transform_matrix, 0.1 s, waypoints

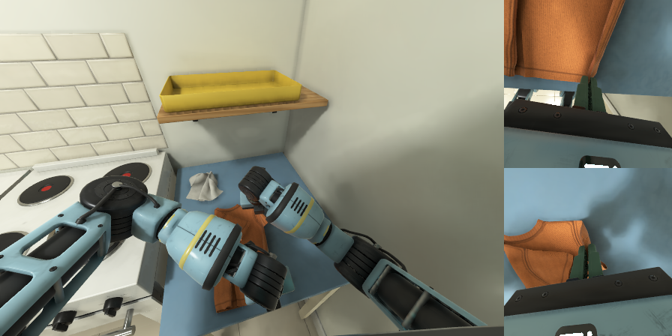R 535 -53 878, 30 -11 -95, -2 -99 11, 4. L 293 -64 840, 16 -16 -97, 16 -97 18, 3. Base. Head -3 40. Camera 157 -4 1397, 76 -4 -65, -5 -100 0
right matrix: 0.954 -0.017 0.298 0.535 0.018 -0.993 -0.114 -0.053 0.298 0.114 -0.948 0.878; gripper: 0.004
left matrix: 0.974 0.159 0.162 0.293 0.185 -0.970 -0.158 -0.064 0.132 0.183 -0.974 0.840; gripper: 0.003
base: 0.000 0.000 0.000
head: -0.050 0.702

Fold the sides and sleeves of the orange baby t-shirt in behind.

right matrix: 0.938 0.083 0.336 0.532 0.128 -0.985 -0.115 -0.033 0.321 0.151 -0.935 0.883; gripper: 0.006
left matrix: 0.973 0.159 0.169 0.292 0.193 -0.959 -0.209 -0.055 0.129 0.236 -0.963 0.842; gripper: 0.005
